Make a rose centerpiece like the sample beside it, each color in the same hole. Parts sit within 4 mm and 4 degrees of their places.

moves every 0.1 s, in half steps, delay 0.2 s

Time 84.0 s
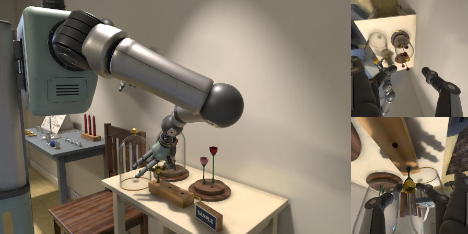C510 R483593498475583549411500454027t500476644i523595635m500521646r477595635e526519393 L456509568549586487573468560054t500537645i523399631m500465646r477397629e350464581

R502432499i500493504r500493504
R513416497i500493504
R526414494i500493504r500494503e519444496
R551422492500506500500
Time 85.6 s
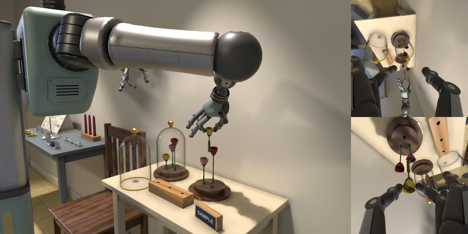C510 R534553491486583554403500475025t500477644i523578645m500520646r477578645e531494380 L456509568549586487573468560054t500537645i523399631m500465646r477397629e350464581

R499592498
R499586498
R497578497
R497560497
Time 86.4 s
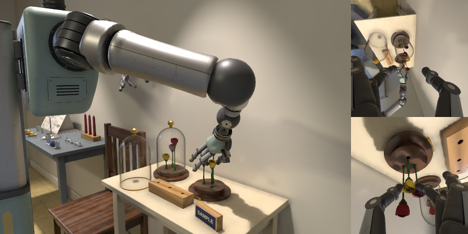C510 R536585491486583554403500475025t500477644i523578645m500520646r477578645e528506382 L456509568549586487573468560054t500537645i523399631m500465646r477397629e350464581

hold
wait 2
R500500498500500502500
R503502497501500504500
R501506496
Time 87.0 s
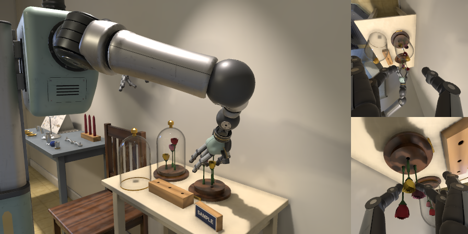C510 R536585491487583554403500475025t500477644i523578645m500520646r477578645e528507382 L456509568549586487573468560054t500537645i523399631m500465646r477397629e350464581

R501510496
R499510498
R498510500
R498510500
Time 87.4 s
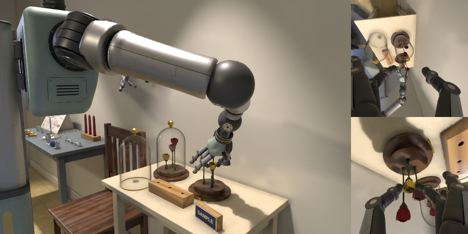C510 R537587491485583554403498475025t500477644i523578645m500520646r477578645e528508382 L456509568549586487573468560054t500537645i523399631m500465646r477397629e350464581

R499510498
R499510498
R498510500
R498510500
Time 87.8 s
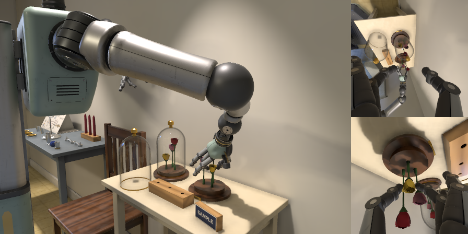C510 R537589491485583554403498475025t500477644i523578645m500520646r477578645e528509383 L456509568549586487573468560054t500537645i523399631m500465646r477397629e350464581

R499508498
R499504498
hold
hold
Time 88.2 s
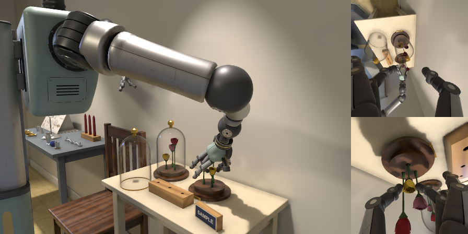C510 R537592491485583554403498475025t500477644i523578645m500520646r477578645e528510383 L456509568549586487573468560054t500537645i523399631m500465646r477397629e350464581

hold
R498502500t500505499m500493498r500499500
R498506500t500502500m500498500r500499500
R499506498t500499500m500501500r500501500
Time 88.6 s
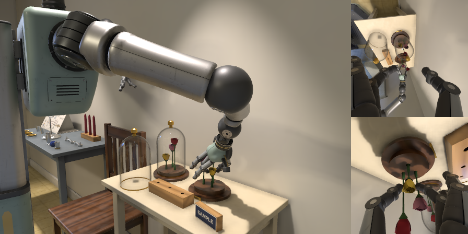C510 R537592491485583554403499475025t500477644i523578645m500520646r477578645e528510383 L456509568549586487573468560054t500537645i523399631m500465646r477397629e350464581

Rr500501500
Rt500499500m500501500
Rt500499500
Rt500497500m500503500
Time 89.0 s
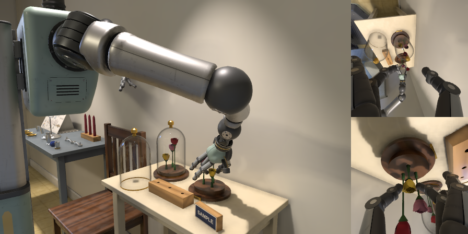C510 R537593491485583554403499475028t500476645i523578645m500522646r477579645e527510383 L456509568549586487573468560054t500537645i523399631m500465646r477397629e350464581

R500496498t500492500i500508496m500507500r500508496
R503476488t500488500i500514492m500512500r500514492
R503450478t500487500i500514492m500513500r500514492
R496430472t500489500i500513491m500511500r500513492
R486420474i500510493r500511492e501458469
